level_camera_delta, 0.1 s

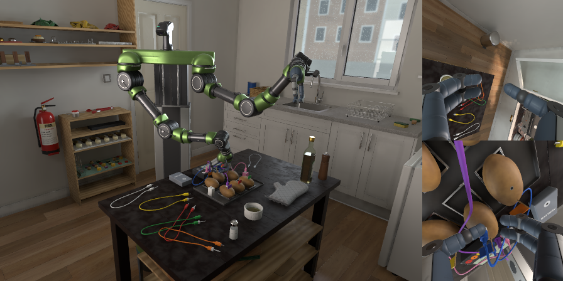R 55 712 1520, -35 92 19, -93 -31 -21, 22, tips 0 -19 128, 12 20 130, -12 19 130. L 341 195 1104, -12 78 -62, -44 -60 -67, 34, tips 0 26 129, 12 -25 130, -12 -25 130. Base. Camera 1549, 1 32 95, 100 -2 0

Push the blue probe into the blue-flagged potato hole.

R500506500500500500499t500499502i500500501m500500501 L500500500500500500499t500500500i500500500m500500500 B500500500
